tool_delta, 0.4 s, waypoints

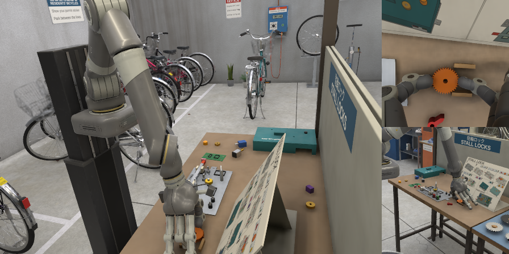R -45 593 622, 22 97 -10, -32 -3 -95, 45, tips 0 -35 158, 30 121 160, 0 33 161, -30 125 157. Base. Camera 599, -4 38 93, 99 10 0

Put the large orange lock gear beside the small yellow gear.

R500499496500500500484t500502500i500492507m500496498r500490508 B500500500
